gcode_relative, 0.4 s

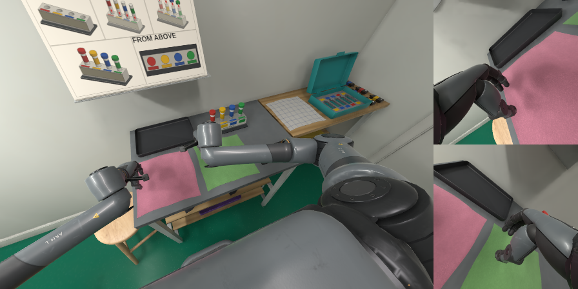R 523 -117 882, 1 -1 -100, 100 -7 1, 48, tips 17 15 123, 26 79 125, 6 79 125, -13 40 67. L 496 164 841, -1 1 -100, -100 2 1, 48, tips 17 -15 124, 26 -79 125, 6 -79 124, -13 -40 67. Base. Head -22 51. Camera 121 -29 1412, 58 -24 -78, -37 -93 0

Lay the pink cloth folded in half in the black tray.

T1 G91 G1 X-25.5 Y63.1 Z-34.6 A0.1 B0.5 C1.9 S47.6
T2 G91 G1 X-0.2 Y-0.7 Z-16.6 A0.0 B0.0 C0.0 S48.5
